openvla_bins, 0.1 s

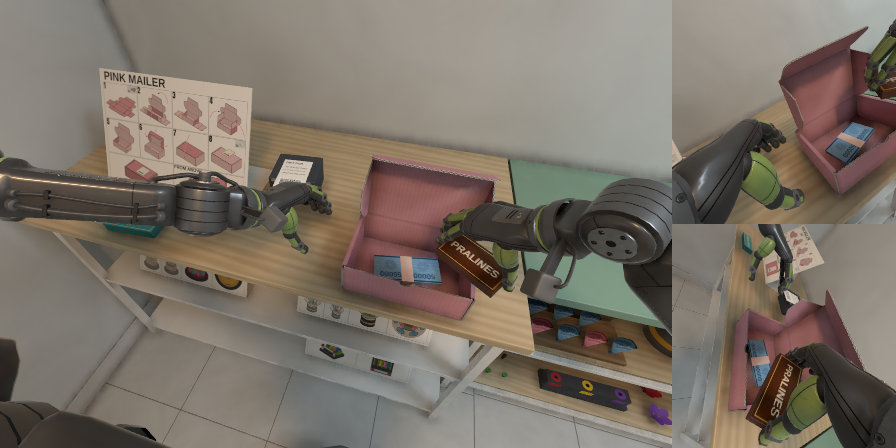R 223 58 508, 11 58 81, -65 -58 50, 96, tips 15 -14 122, 21 109 123, 4 107 125, -12 107 122, -28 98 106. L -40 7 584, 39 57 72, -44 81 -39, 73, tips 15 -3 124, 21 -91 125, 4 -91 125, -13 -91 121, -28 -92 108. Base. Head 16 47. Camera 576, 0 -68 -73

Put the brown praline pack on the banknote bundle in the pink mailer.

116 125 142 128 124 124 244 128 124 127 128 130 127 128 129 128 128 128 128 128 128 128 128 128 128 128 128 128 193 128 128 128 128 128 128 128 128 128 128 128 128 128 128 128 128 128 128 128 128
